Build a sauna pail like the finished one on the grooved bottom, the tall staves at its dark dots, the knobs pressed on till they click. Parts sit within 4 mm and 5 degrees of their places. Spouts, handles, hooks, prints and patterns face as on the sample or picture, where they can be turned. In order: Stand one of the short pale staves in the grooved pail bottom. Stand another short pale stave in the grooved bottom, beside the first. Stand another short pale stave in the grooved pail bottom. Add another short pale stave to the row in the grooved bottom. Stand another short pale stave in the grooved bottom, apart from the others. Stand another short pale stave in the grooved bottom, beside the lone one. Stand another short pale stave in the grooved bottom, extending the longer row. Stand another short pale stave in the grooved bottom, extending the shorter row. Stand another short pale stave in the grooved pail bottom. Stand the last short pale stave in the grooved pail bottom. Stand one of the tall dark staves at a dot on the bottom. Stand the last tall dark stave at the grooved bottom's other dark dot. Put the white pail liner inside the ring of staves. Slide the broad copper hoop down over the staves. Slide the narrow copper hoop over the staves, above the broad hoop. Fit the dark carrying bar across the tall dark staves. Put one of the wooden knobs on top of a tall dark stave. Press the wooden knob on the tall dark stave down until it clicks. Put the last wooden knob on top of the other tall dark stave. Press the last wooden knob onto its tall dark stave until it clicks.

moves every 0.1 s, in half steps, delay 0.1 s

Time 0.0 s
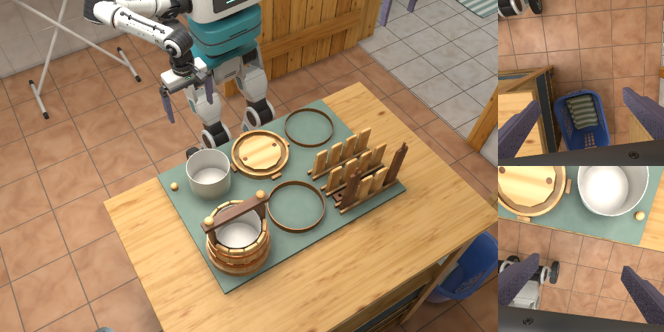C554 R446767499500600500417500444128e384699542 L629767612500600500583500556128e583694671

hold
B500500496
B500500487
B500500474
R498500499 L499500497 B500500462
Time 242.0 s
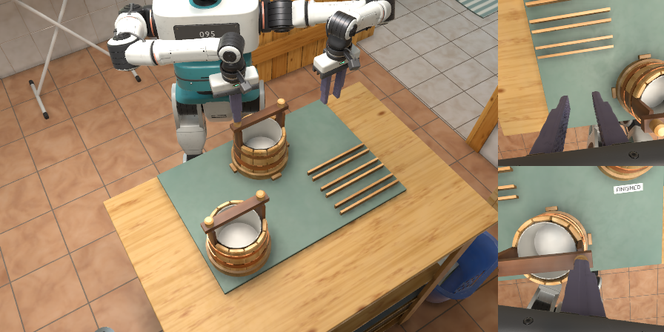C554 R483756481501600500404500473000e410703495 L554755499500600500414500450036e594716555

R500496500500500500500
hold
hold
hold
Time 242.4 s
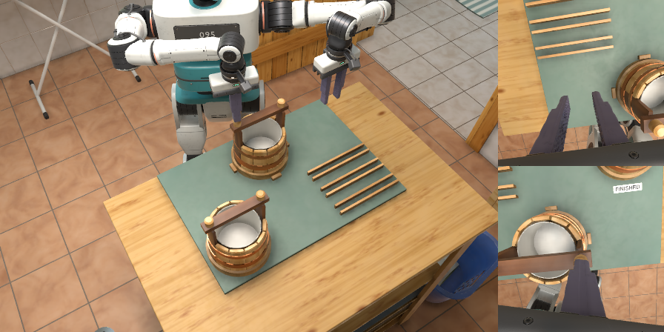C554 R483756481500600500404500473000e410702495 L554755499500600500414500450036e594716555

hold
hold
hold
hold
R500508500
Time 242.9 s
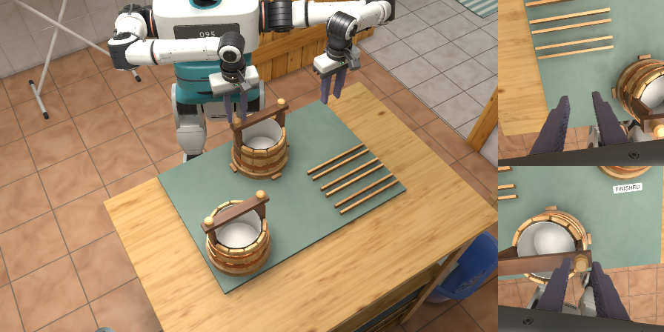C554 R483756481500600500404500473032e410702495 L554755499500600500414500450036e594716555

R500518500
R501522498
R500520500
R500512500
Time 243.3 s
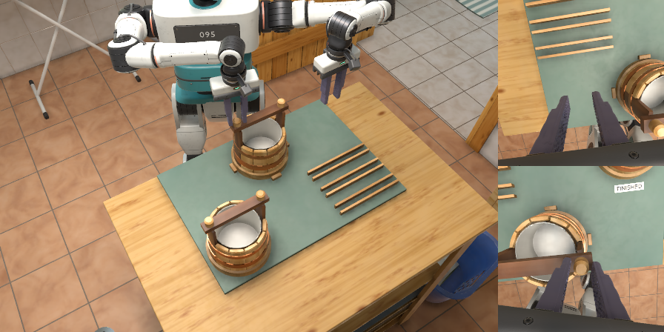C554 R483759481500600500404500473032e410704494 L554755499500600500414500450036e594716555

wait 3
R500500500500500500497
hold
R500500500500500500496
hold
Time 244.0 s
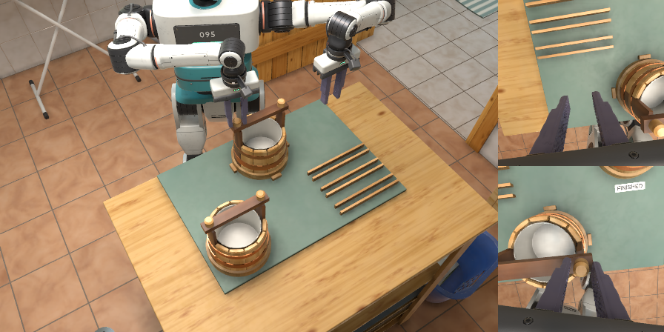C554 R483760481500600500404500473031e410705494 L554755499500600500414500450036e594716555

R500500500500500500497
hold
R500502500500500500497
hold
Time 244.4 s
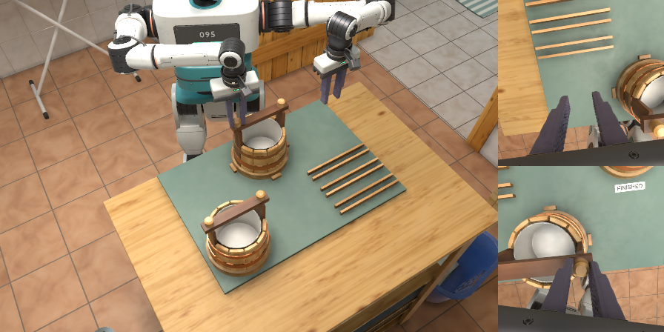C554 R483760481500600500404500473025e410705494 L554755499500600500414500450036e594716555

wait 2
R500500500
R500498500
R500496500
R500494500
R500494500
hold
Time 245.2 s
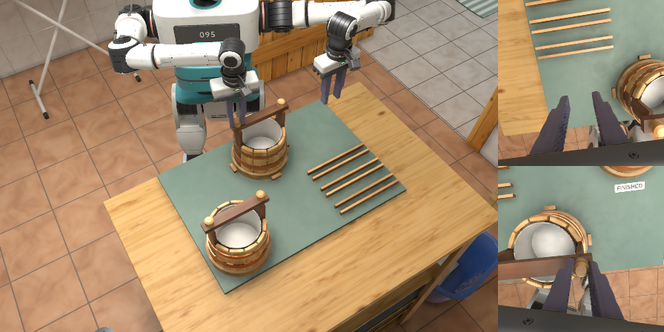C554 R483760481500600500404500473023e410704494 L554755499500600500414500450036e594716555

hold
R500502500500500500490
R500506500500500500513
hold
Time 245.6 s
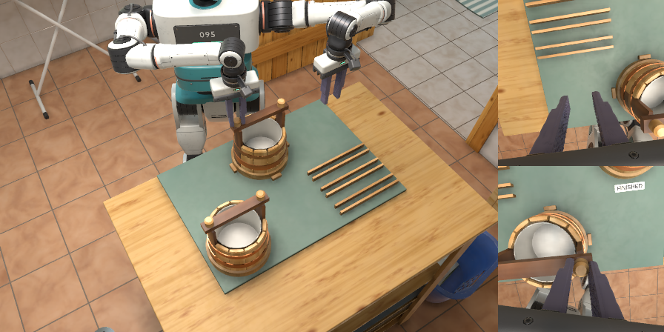C554 R483760481500600500404500473023e410704494 L554755499500600500414500450036e594716555

hold
hold
hold
hold
